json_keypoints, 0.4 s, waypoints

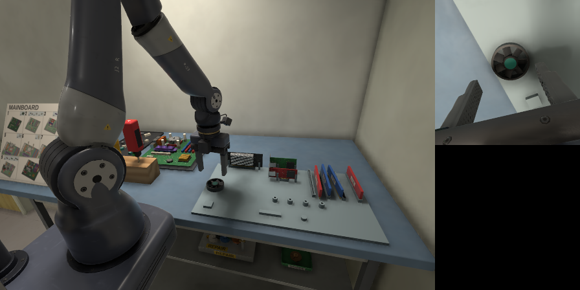R 353 -139 77, 0 1 -100, -15 -99 -1, 72. Base. Camera -183 -334 424, 86 28 -42, 27 -96 -7
{"arm": {"points": [353.4, -140.4, 196.7, 360.2, -93.9, 77.1, 346.4, -184.6, 76.2]}, "base": [0.0, 0.0, 0.000]}

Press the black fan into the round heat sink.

{"arm": {"points": [347.8, -144.9, 170.9, 354.3, -99.7, 50.8, 339.6, -190.2, 51.0]}, "base": [0.0, 0.1, 0.000]}
